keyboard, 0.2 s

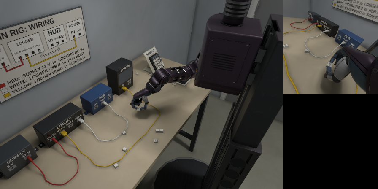R -14 678 720, -8 91 -40, -98 0 18, 6, tips 15 24 91, 15 50 92, 5 36 60, -8 34 54, -18 33 49. Base. Camera 730, 0 63 78, 100 0 0

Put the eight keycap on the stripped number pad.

> d26 r1 w39 e3 x1
